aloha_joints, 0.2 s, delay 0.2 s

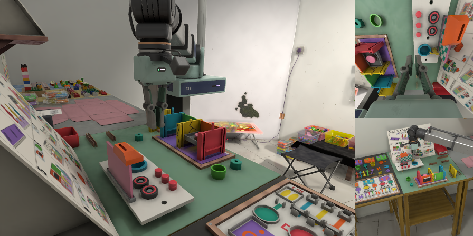R joints 42 96 189 189 0 -96 -42, 673 -554 133, 0 -1 -100, 1 -100 1, 7. Torso joints 564. Camera 1064 -766 269, -79 54 -28, 56 83 1
[0.726, 1.674, 0.189, 0.189, -0.005, -1.672, -0.738, 0.07, 0.564]

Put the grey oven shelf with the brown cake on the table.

[0.629, 1.673, 0.151, 0.151, -0.003, -1.673, -0.642, 0.09, 0.564]
